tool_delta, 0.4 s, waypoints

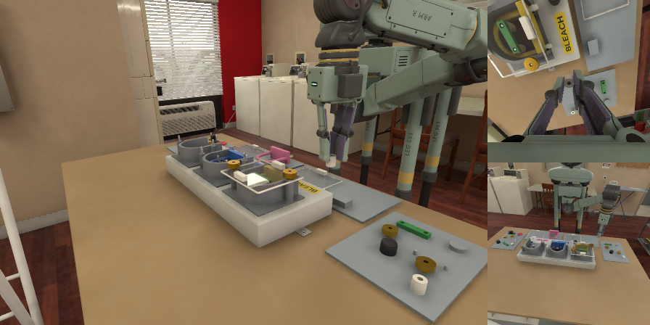R 157 158 485, 0 100 0, 95 0 30, 15. Base. Camera 309, -1 34 94, 100 3 0

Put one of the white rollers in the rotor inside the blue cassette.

R618417492500501500494
